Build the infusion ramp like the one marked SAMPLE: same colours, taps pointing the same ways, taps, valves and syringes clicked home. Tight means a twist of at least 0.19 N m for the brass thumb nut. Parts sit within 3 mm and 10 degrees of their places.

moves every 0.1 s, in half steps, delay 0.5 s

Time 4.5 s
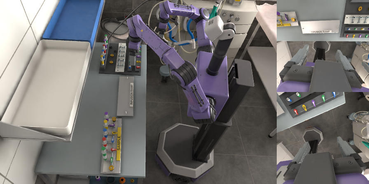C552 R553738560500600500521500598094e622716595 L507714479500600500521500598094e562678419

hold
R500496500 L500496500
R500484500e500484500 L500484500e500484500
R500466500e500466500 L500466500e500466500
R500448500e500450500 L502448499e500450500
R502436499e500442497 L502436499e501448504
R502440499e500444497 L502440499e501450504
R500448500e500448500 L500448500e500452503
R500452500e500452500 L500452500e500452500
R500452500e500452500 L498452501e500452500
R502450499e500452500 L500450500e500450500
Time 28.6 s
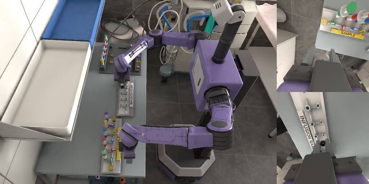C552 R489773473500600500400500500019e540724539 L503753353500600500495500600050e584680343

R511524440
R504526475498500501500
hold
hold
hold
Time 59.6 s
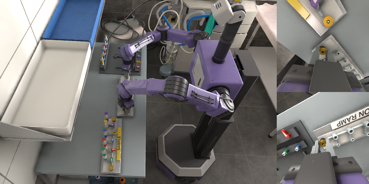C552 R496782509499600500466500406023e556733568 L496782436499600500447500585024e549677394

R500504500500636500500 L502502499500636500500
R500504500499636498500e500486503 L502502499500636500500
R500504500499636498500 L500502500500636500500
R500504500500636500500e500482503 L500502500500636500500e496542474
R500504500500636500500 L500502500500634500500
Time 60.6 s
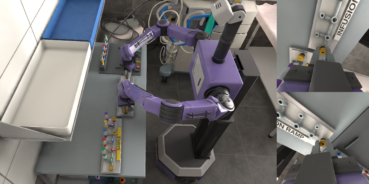C552 R496782509500600500435500576023e554724569 L496782436500600500600500503024e545694377

R500504500498636501500 L500502500500634500500e502534485
R500504500498636501500 L500502500500634500500
R500504500500628500500 L500502500500626500500
R500504500500590500500 L500502500500588500500
L500502500500544500500
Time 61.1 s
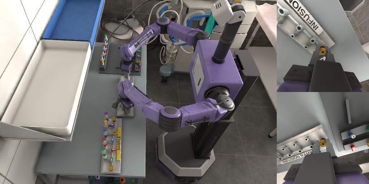C552 R496782509500600500533500595023e554719569 L496782436500600500553500415024e545703372

hold
hold
hold
R500504500500502500510 L500502500500500500510
L500502500500500500509
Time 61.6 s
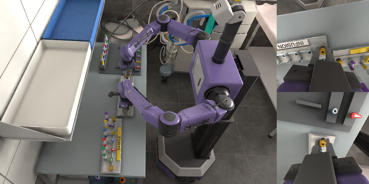C552 R496782509500600500596500527023e553714569 L496782436500600500460500408024e545709370

Le502506496
R500498500 L500500500
R500498500500474500500 L500500500500476500500
R500498500500430500500e503516503 L500500500500430500500e501486502
R500500500500390500500 L500500500500390500500
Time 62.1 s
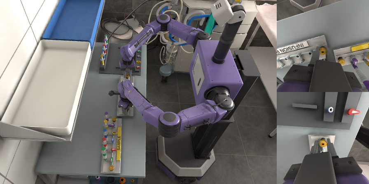C552 R496783509500600500598500521033e553714569 L496782436500600500456500410029e545709370

R501500502500370500500e504528505 L500500500500370500500e501470507
R501500502500366500500 L500500500500366500500
R501500502500366500500e503526503 L500500500500366500500e501468510
R500500500500366500500 L500498500500366500500
R499500498500364500500e502524499 L501498502500366500500e500468516
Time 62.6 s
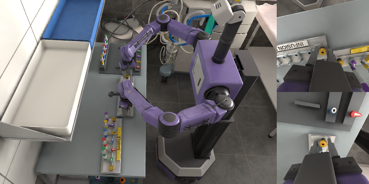C552 R496783509500600500593500536033e553714569 L496783436500600500469500405033e545709370

R500500500500364500500 L500498500500364500500
R502502499500364500500e502526499 L501500502500364500500e503466516
R500500500500366500500 L500500500500364500500
R502500499501366502500e504528499 L500500500500366500500
R500500500501366502500 L500500500500366500500e504462526
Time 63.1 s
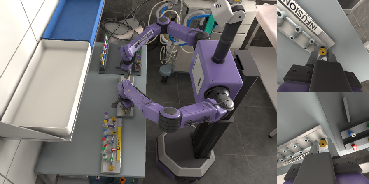C552 R496783510500600500519500598033e554720570 L496783436500600500565500424033e545702373

R500500500500364500500 L500500500500366500500
R500500500500364500500 L502500499500366500500
R500500500500366500500e503518497 L500498500500366500500e508462533
R500500500501366502500 L500498500500366500500
R500500500501366502500e503528495 L500498500500366500500
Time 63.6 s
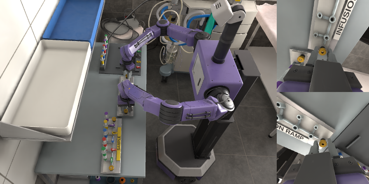C552 R496783509500600500424500565033e555725569 L496783436500600500598500519033e545693377

R500498500500364500500 L500500500500366500500
R500500500500366500500e505526496 L500500500501364502500e510468542
R500500500500366500500 L500500500501364502500
R502500499500366500500e503524495 L502500499500366500500
R502500499500364500500 L502500499502366499500
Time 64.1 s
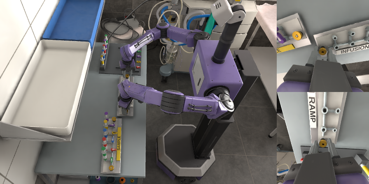C552 R496783509500600500406500467033e555729569 L496783436500600500533500594033e546685385

R500500500500364500500e505526493 L500500500502366499500
R498500501498366501500 L498498501500366500500
R500500500500366500500e506528492 L500498500500366500500e516482555
R500500500500390500500 L500500500500392500500
R502500499500434500500 L500500500500436500500
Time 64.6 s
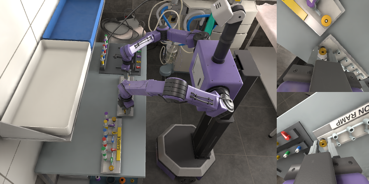C552 R496783509500600500481500402033e556734568 L496783436500600500435500576033e549677395

L500500500500476500500
hold
R500500500500500500467 L502500499500500500467
hold
hold
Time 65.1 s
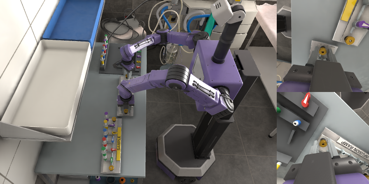C552 R496783509500600500574500432033e556739566 L496783436500600500401500484033e552672407

hold
R500500500500526500500 L500500500500526500500
R500500500500570500500e498490504 L500500500500570500500e491508468
R500500500500610500500 L500500500500610500500
R500500500500630500500e498482507 L500500500500630500500e484518442
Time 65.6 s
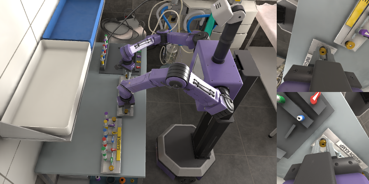C552 R496783509500600500581500441023e556740566 L496783436500600500404500474024e553672409

R500500500500634500500 L500500500500634500500
R500500500500634500500e497480505 L500500500500634500500e484526439
R500500500500634500500 L500500500500634500500
R500500500500636500500e497480505 L500500500500634500500
R500500500500636500500 L500500500502634499500
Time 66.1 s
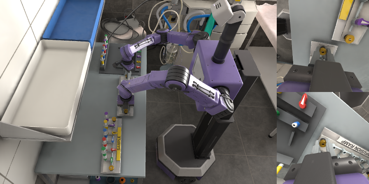C552 R496783509500600500556500417023e556738567 L496783436500600500400500508024e551673404

R500500500500634500500e497482503 L500500500502634499500e489538448
R500500500500634500500 L500500500500634500500
R500500500500634500500e497482503 L500500500500634500500e490540455
R500500500500636500500 L500500500500634500500
R500500500500636500500e500486503 L500500500500636500500
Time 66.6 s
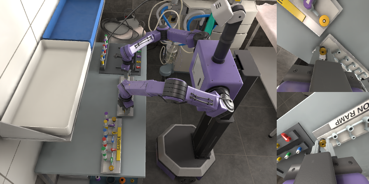C552 R496783509500600500457500410023e556733568 L496783436500600499457500590024e548679392

R500500500500636500500 L500498500500636500500e495540467
R500500500500634500500 L500498500500634500500
R500500500500634500500 L500498500500634500500
R500500500500634500500e498476501 L500498500500634500500e497538476
R500500500500636500500 L501498502500636500500
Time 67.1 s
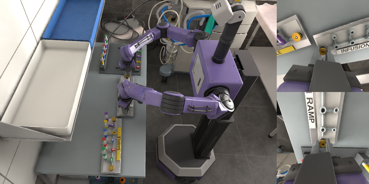C552 R496783509500600500400500492023e555728569 L496783436500600500556500583024e546687382

R500498500500636500500e498482501 L501498502500634500500e497540479
R500498500498636501500 L501498502500634500500
R500498500498634501500e497480500 L501498502500634500500
R500498500498634501500e500480500 L501498502500636500500
R500498500500634500500 L500498500500636500500e501534486
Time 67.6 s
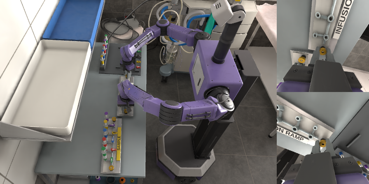C552 R496783509500600500443500582023e554723569 L496783436500600500600500493024e545696376

R500498500500636500500 L500498500500634500500
R500498500498636501500 L502498499500634500500e502538487
R500498500498610501500 L502498499500610500500
R500498500500566500500 L502498499500566500500
hold
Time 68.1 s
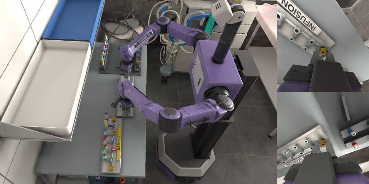C552 R496783509500600500542500591023e554719569 L496783436500600500544500410024e545704372

hold
hold
R501500502500500500510 L503498500500500500510
R500500503500492500500 L503500500500492500500
R500500503500454500500e501510504 L503502500500454500500
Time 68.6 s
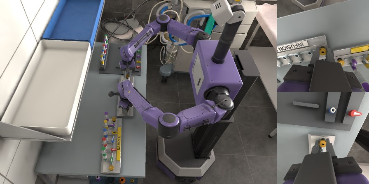C552 R496783509500600500597500523023e553714569 L496783436500600500457500410024e545710370

R500500500500408500500 L500502500500408500500
R500502500500376500500e503524503 L500500500500376500500e499470508
R500500500500366500500 L500498500500366500500
R501500502500366500500e503528503 L502500499500366500500e501472507
R500498500500366500500 L500500500500366500500
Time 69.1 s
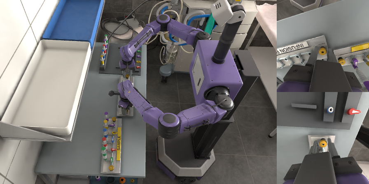C552 R496783509500600500598500522033e553714569 L496783436500600500456500410034e545710370

R502500499500366500500e503528500 L500500500500366500500
R500500500500364500500 L498498501500366500500
R500502500500364500500e503524500 L500498500500366500500e502466517
R500500500500366500500 L501498502502366499500
R502500499500366500500e503524500 L502500499502364499500e503466519
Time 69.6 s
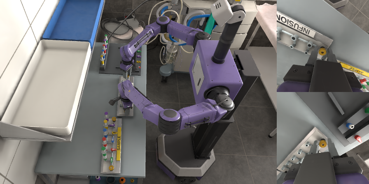C552 R495783510500600500547500588033e554718569 L496783436500600500539500408034e545704372

R500498500498366501500 L500500500500364500500
R500500500500364500500e504526499 L500500500500364500500e504464526
R500500500500366500500 L500498500500366500500
R500500500501366502500e503524497 L502500499500366500500e505466527
R500500500501366502500 L502500499500366500500
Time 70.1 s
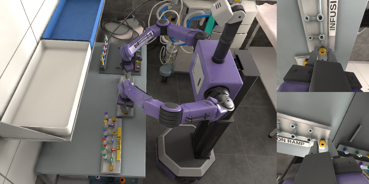C552 R496783510500600500448500585033e554723569 L496783436500600500599500487034e545697375

R500500500500364500500e505526496 L500500500500366500500
R502500499500364500500 L500498500500366500500
R502502499500364500500e505524496 L500498500500366500500e510466542
R500500500500366500500 L500500500502366499500
R500500500500366500500e503524495 L500500500502366499500
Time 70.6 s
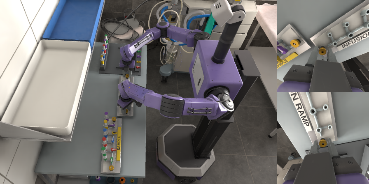C552 R496783510500600500400500498033e555728569 L496783436500600500560500580034e546688381

R500498500500366500500 L500498500500366500500
R500500500500364500500e505526493 L500498500500366500500e515472553
R500500500500364500500 L500500500500366500500
R500500500500366500500e505526493 L500500500500366500500e514480552
R500500500498374501500 L500500500500372500500
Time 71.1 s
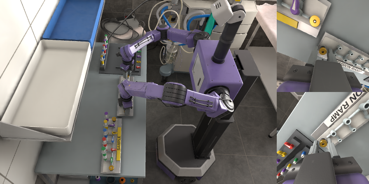C552 R496783510500600500452500412033e556733568 L497783436500600500462500592034e548680391

R500500500498412501500 L500500500500412500500
R500500500500456500500 L500500500500456500500
hold
R502500499500498500467 L502500499500500500466
R502500499500500500500
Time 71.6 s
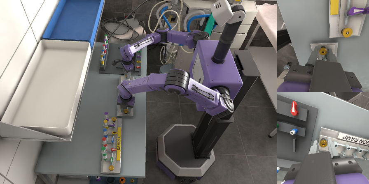C552 R496783510500600500552500414033e556738567 L496783436500600500401500513034e551674403

hold
hold
R500500503500508500500 L502500499500508500500
R500500503500548500500e498496501 L503500500500546500500
R500500503500592500500 L503500500500592500500
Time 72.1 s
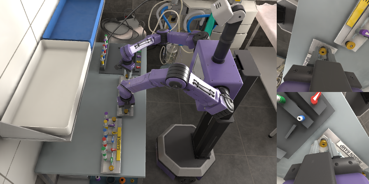C552 R496783510500600500581500441033e557739566 L496783436500600500404500474024e552672408

R498500501500624500500e497484505 L501500502500624500500e485518444
R498500501500634500500 L503500500500634500500
R498498501500636500500e497482505 L503500500500636500500e483526438
R500498503500636500500 L503500500500636500500
R500498503500638500500e497480505 L503500500500636500500e485534441
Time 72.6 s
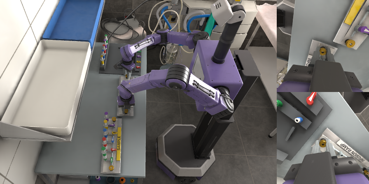C552 R496783509500600500571500430023e557739566 L496783436500600500401500488023e552672407

R500498503500638500500 L503500500500636500500
R500498503500638500500e495478504 L503500500499638498500
R500498503500636500500e498482504 L503500500499638498500
R500498503500636500500 L503500500499636498500
R500498503500636500500e497478503 L503498500500636500500e491542457
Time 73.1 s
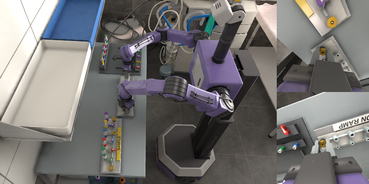C552 R496783509500600500478500403023e556735568 L496783436500600500438500579023e549677395

R500498503500636500500 L503498500500636500500
R500498503500638500500e494478500 L503498500499636498500
R500498503500638500500 L503498500499636498500
R500498503500638500500e497482500 L503498500500636500500e496542469
R500498503500636500500 L502498499500638500500
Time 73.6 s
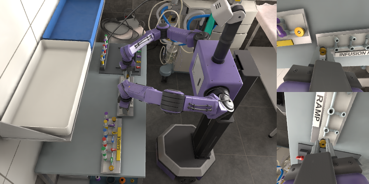C552 R496783509500600500404500471023e555730569 L496783436500600500537500593023e546685384

R501498502499636498500e497482500 L502498499500638500500e497542476
R501498502499636498500 L502498499498636501500
R501498502499636498500e497482500 L502498499498636501500e498538480
R501498502500636500500 L502498499500636500500
R501498502500638500500e498482501 L502498499500636500500e498536486
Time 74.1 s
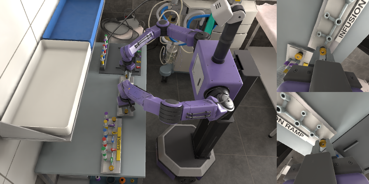C552 R496783509500600500427500568023e555725569 L496783436500600500599500515023e545693377

R501498502500638500500 L502498499500634500500
R501498502500636500500e499480498 L502498499500634500500e502536485
R501498502500636500500 L502498499500636500500
R501498502500628500500e499478498 L502498499500628500500
R501498502500590500500 L500498500500588500500
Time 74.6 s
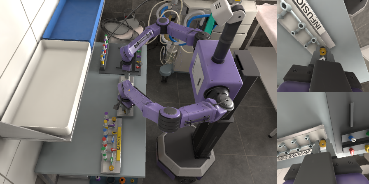C552 R496783509500600500522500598023e554720569 L496783436500600500561500421023e545702373

L500498500500544500500
R501498502500512500500
hold
hold
R500498503500500500510 L502498499500500500510
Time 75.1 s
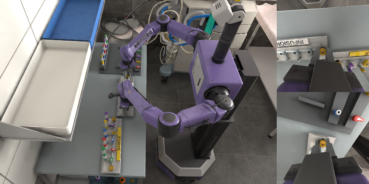C552 R496783509500600500595500532023e554715569 L496783436500600500465500406023e545709370

R500500503500492500500 L503500500500492500500
R501500502500454500500e501512502 L503500500500454500500e502492499
R502500499500410500500 L501502502500408500500
R500500500500378500500e501524502 L500500500500376500500e501474504
R500500500500366500500 L500500500500366500500
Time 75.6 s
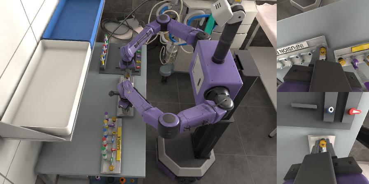C552 R496783509500600500598500521023e553714569 L496783436500600500455500411024e545711370

R500500500500364500500e501526502 L500500500500366500500e499468511
R500498500501364502500 L500500500500366500500
R500500500501366502500e503526500 L500498500500366500500e501468513
R500500500500366500500 L500498500500364500500
R500500500500366500500e503526500 L500498500500364500500e502468514
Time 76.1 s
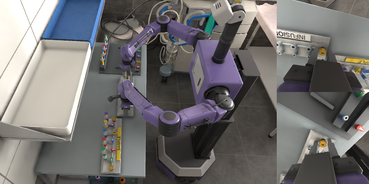C552 R496783510500600500573500569033e554716569 L497783436500600500509500400033e545708371

R500500500500364500500 L500500500500366500500
R502500499500364500500e502524499 L500500500500366500500e502466520
R500500500500366500500 L501500502500366500500
R502500499500366500500e503524497 L500498500500366500500e504464526
R500500500501366502500 L500498500500366500500
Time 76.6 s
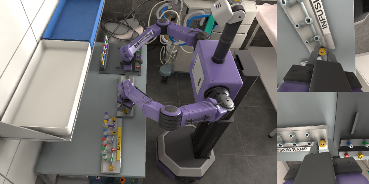C552 R496783510500600500477500597033e554721570 L497783436500600500591500458033e545700373

R500500500501364502500e503526497 L502498499502364499500e505464527
R500500500501364502500 L500500500502364499500
R500500500500366500500e503522497 L502500499500366500500
R500500500500366500500e503520497 L500500500500366500500
R500500500500366500500e505526496 L501498502500366500500
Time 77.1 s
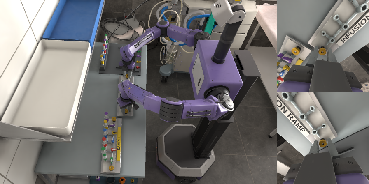C552 R496783510500600500404500529033e555726569 L496783436500600500582500557033e545692378

R500498500500364500500 L500498500500366500500
R500500500500366500500e503522495 L500500500500366500500e511468546
R500500500500366500500 L500500500500366500500
R500500500500366500500e505526493 L500500500500366500500
R500500500500364500500 L500498500500366500500
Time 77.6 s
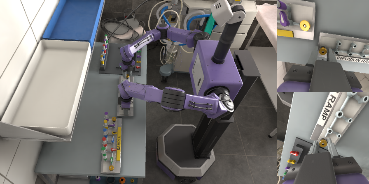C552 R496783510500600500427500432033e555731569 L497783436500600500492500600033e547683386

R500500500500364500500e505526493 L500498500500366500500e516478552
R500500500498372501500 L500500500501372502500
R502500499498412501500 L502500499500412500500
L500500500500456500500
R500500500500490500500
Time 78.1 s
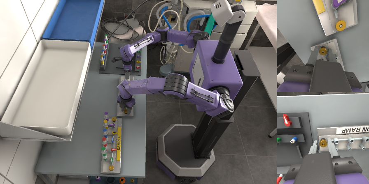C552 R496783510500600500523500403033e556735567 L497783436500600500410500543033e549676397

R500500500500498500467 L500500500500500500467
hold
hold
hold
R500500503501510502500 L502500499500508500500
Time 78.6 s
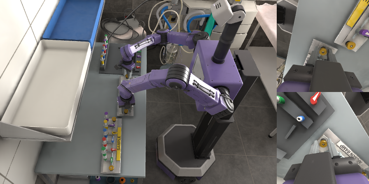C552 R496783510500600499580500441033e557739567 L497783436500600500404500474033e552672407

R500500503503548500500e500498500 L503500500500546500500
R500500503502592499500 L503500500500592500500e489512457
R500500503502624499500 L503500500500624500500
R500500503500634500500e497476508 L502500499500634500500
R500500503501636502500 L502500499500636500500
R500500503500636500500e497480505 L503500500500636500500e484532439
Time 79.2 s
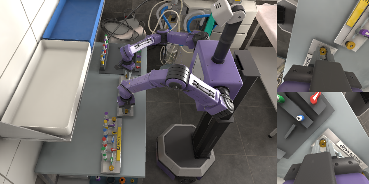C552 R496783509500600499580500440023e557739567 L496783436500600500403500475023e552672407

R500500503500638500500 L503500500500636500500
R500500503502638499500e497482503 L503500500500636500500
R500500503502638499500 L503500500500638500500
R500500503502636499500e497482503 L503500500499638498500e489542451
R500500503502636499500 L503500500499636498500
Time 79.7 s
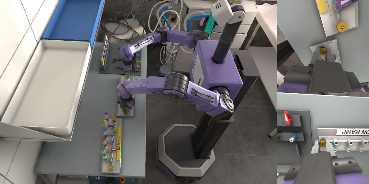C552 R496783509500600499509499400023e556735568 L496783436500600500417500556023e549676397

R500500503502638499500e497480503 L503500500499636498500
R500498503500638500500 L503500500499636498500
R500498503500638500500e497480503 L503500500499636498500e494542466
R500498503500636500500 L503500500500636500500
R500498503500636500500e498484501 L503500500500636500500
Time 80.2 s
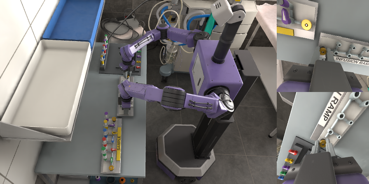C552 R496783509500600499418500443023e555731569 L496783436499600500507500600023e547683386

R500498503500638500500 L503500500500636500500e497540476
R500498503499638498500 L503500500500636500500
R500498503499638498500 L503500500500636500500e497542481
R501498502500636500500 L503500500500636500500
R501498502500638500500e498478501 L503500500500638500500e498540483
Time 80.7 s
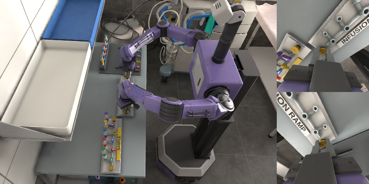C552 R496783509500600500409500542023e555726569 L496783436500600500590500544023e545693378

R501498502500636500500 L503500500500638500500
R501498502500636500500e500482500 L503498500498636501500e499538487
R501498502500634500500 L503498500498636501500
R501498502500636500500e499480498 L503498500500636500500
R501498502500628500500 L503498500500628500500
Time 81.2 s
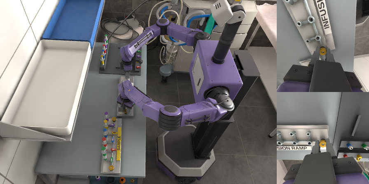C552 R496783509500600500491500600023e554721569 L496783436500600500583500445023e545701373

R501498502500590500500 L502498499500590500500
L502498499500546500500
hold
hold
hold
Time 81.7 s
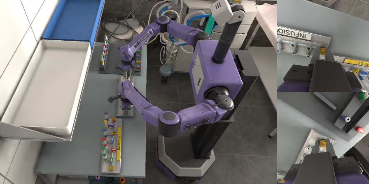C552 R496783509500600500582500557023e554716569 L496783436500600500494500400023e545708370

R501498502500500500510 L502500499500500500510
L503500500
R501500502 L503500500
hold
R500502500500474500500e500512500 L500500500500476500500e500500500
